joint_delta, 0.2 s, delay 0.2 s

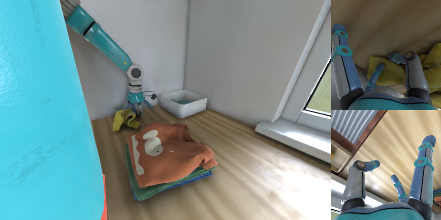R joints 80 73 -82 128 89 -76 -16, 361 -257 147, 0 1 -100, 3 100 1, 39, tips 0 -26 123, 90 0 114, 0 26 123, -96 0 108. L joints 62 96 -103 96 -88 45 -74, 324 608 12, -2 10 -99, 6 -99 -10, 17, tips 0 18 119, 93 0 111, 0 -13 117, -94 0 110. Torso joints 404. Base. Head 55 25. Camera 130 76 288, 52 74 -42, 82 -57 0

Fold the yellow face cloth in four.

R500500500500500500500501t500501500i505500496m500499500r500500500 L498497498498482497514484t500493499i491500506m500507499r508500506 B500500500
